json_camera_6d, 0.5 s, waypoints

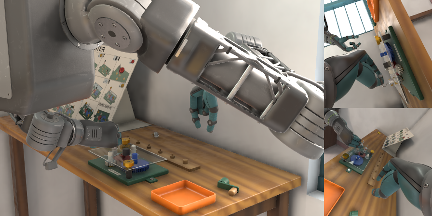R 104 42 1201, 1 97 24, -58 -19 79, 16, tips 15 25 125, 15 69 126, 6 43 74, -10 40 66. L -131 83 1283, 18 7 98, -98 -1 18, 5, tips 16 -32 124, 16 -58 126, 7 -45 62, -10 -44 55. Base. Camera 1278, -1 -97 -24
{"right": {"position": [0.104, 0.042, 1.201], "rotation": [-0.812, 0.143, -0.566, -0.584, -0.191, 0.789], "gripper": 0.016, "thumb": [0.015, 0.025, 0.125], "index": [0.015, 0.069, 0.126], "middle": [0.006, 0.043, 0.074], "ring": [-0.010, 0.040, 0.066]}, "left": {"position": [-0.131, 0.083, 1.283], "rotation": [-0.025, 0.997, -0.069, -0.983, -0.012, 0.184], "gripper": 0.005, "thumb": [0.016, -0.032, 0.124], "index": [0.016, -0.058, 0.126], "middle": [0.007, -0.045, 0.062], "ring": [-0.010, -0.044, 0.055]}, "base": [0.000, 0.000, 0.000]}

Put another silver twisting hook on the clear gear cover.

{"right": {"position": [0.104, 0.042, 1.202], "rotation": [-0.812, 0.144, -0.566, -0.584, -0.191, 0.789], "gripper": 0.016, "thumb": [0.015, 0.025, 0.125], "index": [0.015, 0.069, 0.126], "middle": [0.007, 0.044, 0.074], "ring": [-0.010, 0.040, 0.065]}, "left": {"position": [-0.137, 0.100, 1.278], "rotation": [-0.037, 0.999, 0.036, -0.980, -0.043, 0.194], "gripper": 0.000, "thumb": [0.017, -0.042, 0.121], "index": [0.018, -0.048, 0.122], "middle": [0.007, -0.045, 0.062], "ring": [-0.010, -0.044, 0.055]}, "base": [0.000, 0.000, 0.000]}
